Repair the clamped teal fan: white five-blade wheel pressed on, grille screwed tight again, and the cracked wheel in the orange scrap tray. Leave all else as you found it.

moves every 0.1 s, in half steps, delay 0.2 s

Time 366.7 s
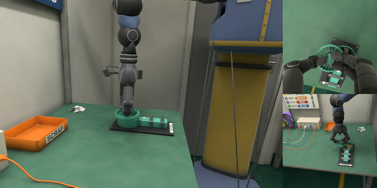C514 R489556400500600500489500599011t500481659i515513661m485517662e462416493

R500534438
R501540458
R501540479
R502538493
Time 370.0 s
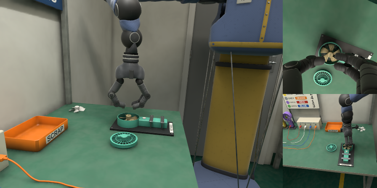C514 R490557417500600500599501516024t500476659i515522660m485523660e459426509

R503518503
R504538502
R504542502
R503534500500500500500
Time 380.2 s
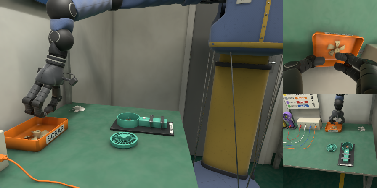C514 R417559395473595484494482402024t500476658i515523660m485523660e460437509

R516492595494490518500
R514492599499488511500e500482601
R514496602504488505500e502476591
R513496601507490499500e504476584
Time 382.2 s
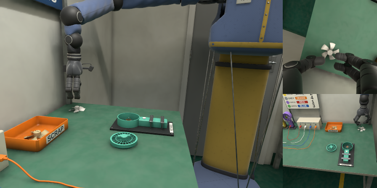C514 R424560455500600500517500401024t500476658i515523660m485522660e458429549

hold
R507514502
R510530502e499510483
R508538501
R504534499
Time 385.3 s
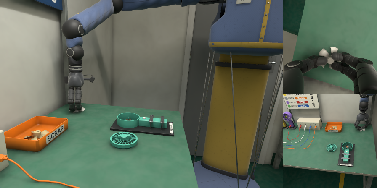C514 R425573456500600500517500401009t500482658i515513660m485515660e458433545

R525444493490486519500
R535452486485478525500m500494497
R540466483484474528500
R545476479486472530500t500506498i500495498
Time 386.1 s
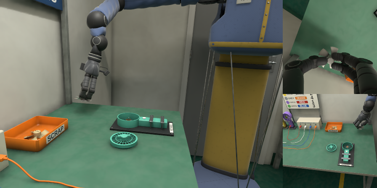C514 R438557448471594480548496412009t500483659i515513660m485515661e460426563

R586484453514444527500
R593486447522440523500
R593490447526440520500e488512425
R591494446529440513500e492508411
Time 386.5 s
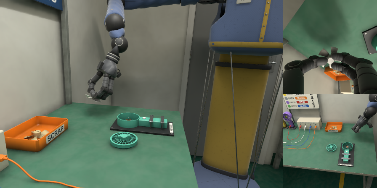C514 R452554440461588473574512433009t500483659i515513660m485515661e459428559

R585496449531444506500e492506408
R571500457532452497500e494502411
R560502463530458489500
R550502469529464482500
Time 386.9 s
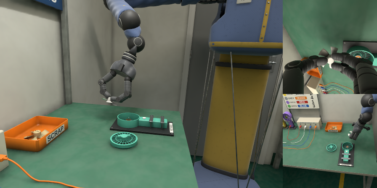C514 R472553428464590474592530477009t500483659i515513660m485515661e457430540

R542504473529470479500
R537506475527472476500
R532508476524476475500
R527512483519480479500
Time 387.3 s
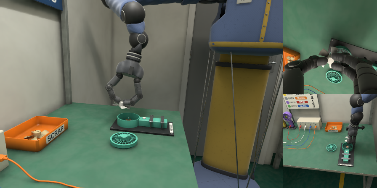C514 R484555421483598488597518514009t500483659i515513660m485515661e458430520

R521514488514486483500
R512510495507492489500
R504502499502498496500
R501498502
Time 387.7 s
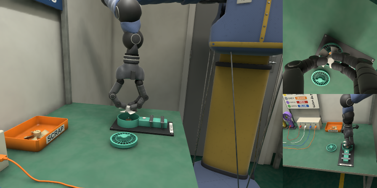C514 R490558417498600499596502528009t500483659i515513660m485515661e459431512

Rm500492495
hold
hold
R503508500
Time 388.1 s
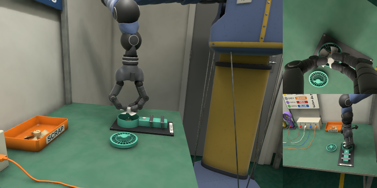C514 R490559417500600500596500529008t500483659i515513660m485515661e459432511

R501520502
R501522502e502508493
R501518502
R503514500
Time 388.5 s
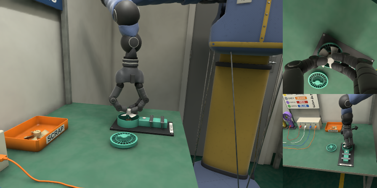C514 R490562417500600500596500529008t500483659i515513660m485515661e459433511

R503512500
R504510502
R504508502
hold
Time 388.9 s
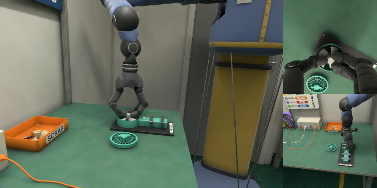C514 R490566417500600500596500529008t500483659i515513660m485515661e459434510

hold
R503506500t500508497i500494497m500491495
R503512500t500515492i500488493m500485491
R503516500t500522486i500482489m500479487
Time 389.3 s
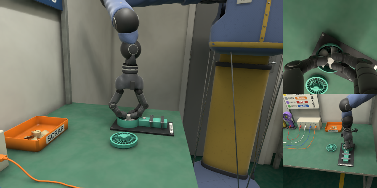C514 R490567417500600500596500529009t500482659i515513660m485514660e460435510

R503522500
R503524500t500523485m500480489
R503526500
hold
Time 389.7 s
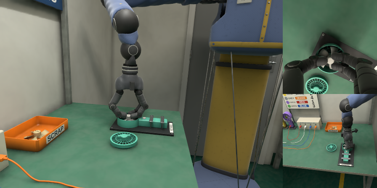C514 R490567417500600499596500529008t500483658i515512659m485515659e460435510

hold
R503516500
R504506502
R504498502
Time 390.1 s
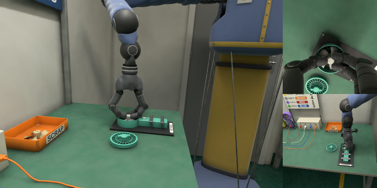C514 R490567417500600499596500529008t500483657i515512659m485515659e460435510

R504490502
hold
hold
R504494499t500517489i500486491m500484491
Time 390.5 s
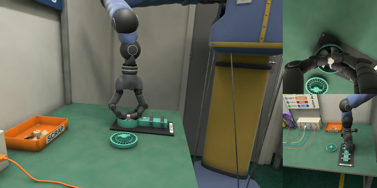C514 R490567417500600500596500529008t500483658i515512660m485515660e460435510

R504496499t500506496i500495497m500494497
Rt500499500i500501500m500501500
Rt500498500i500502500m500502500
R503494500t500497500i500504500m500504500
R503490500t500496500i500505500m500505500
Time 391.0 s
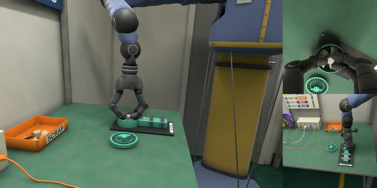C514 R490567417500600500596500529009t500482658i515513660m485515660e460435510

R504476499500498500500t500493500i500510499m500508499
R503462495501492502500t500495500m500505500
R501462473501468502500t500498500i500505500e501476473
R502470452500444500500
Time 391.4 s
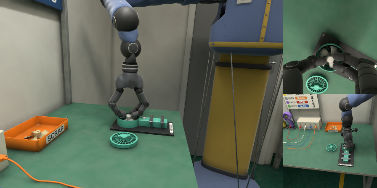C514 R490565417500600500596500529018t500478659i515518660m485520660e459434510

R500480440502432499500
R499488439503430500500
R502492439501428502500
R500494440498428501500e514486442
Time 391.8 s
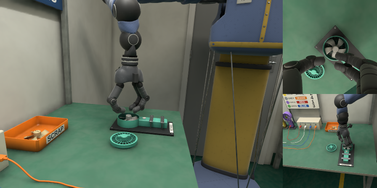C514 R490559408500600500579500561025t500476658i515523660m485523660e460430502

R500496440498430501500
R501498442500430500500
R501500445500436500500
R500502453498446501500
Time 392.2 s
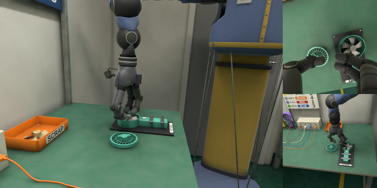C514 R489558394500600500536500593025t500476658i515523660m485523660e464427489

R502502467498460501500
R503502482500474500500
R502502493
R503500497498498501500
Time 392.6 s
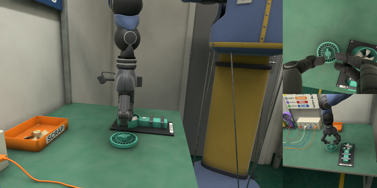C514 R489559384500600500495500600025t500476658i515523660m485523660e467426479

hold
hold
R502514499500490500500
R502530499500482500500
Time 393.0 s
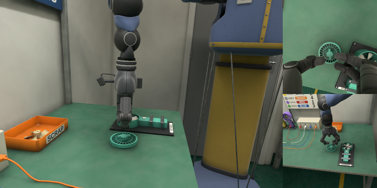C514 R489560383500600500489500599025t500476658i515523660m485523660e468426478

R500536500501482502500
R501534502500484500500
R503530500498490501500
R501524502e507512489
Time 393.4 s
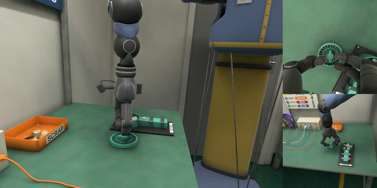C514 R489565382500600500479500598025t500476658i515523660m485523660e469428475

R504516502
R504510499
R503504500500500500500
Ri500499500m500499500
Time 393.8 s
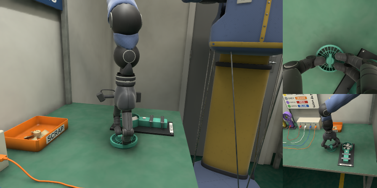C514 R488572382500600500475500597025t500476658i515523660m485523660e470430474

R503504503t500506500i500495500m500495500
hold
Rt500504501
Rt500497501i500496501m500496501
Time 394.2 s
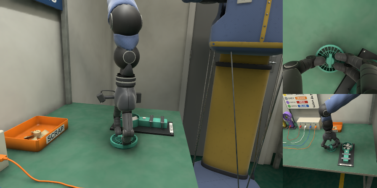C514 R488572382500600500475500597023t500477658i515522660m485522659e470431474

Ri500496501m500501501
Ri500496501
Ri500495501
Ri500499501
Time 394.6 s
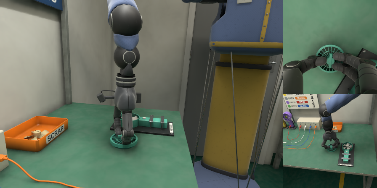C514 R488572382500600500475500597016t500479658i515517660m485518659e470431474

Rt500504499i500497499m500497500
Rt500509497i500494497m500493498
Rt500512494i500491495m500490496
hold
Rt500511495i500491496m500490496
hold
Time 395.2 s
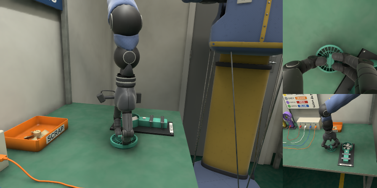C514 R488572382500600500475500597013t500480657i515514659m485517659e470431474

hold
R504488502
R503470503
R502450512
R505436525
R507438549
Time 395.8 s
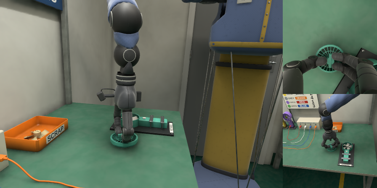C514 R488570382500600500475500597012t500481658i515514660m485517660e470429475

R507450572
R505464584
R506478586
R508490579e483492561
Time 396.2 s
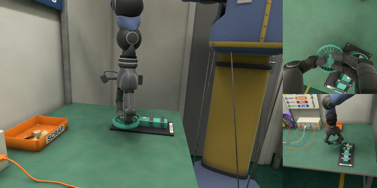C514 R489557392499600499475501597012t500481658i515514660m485517660e464423486

R506498567
R506502555
R506506545
R503508529
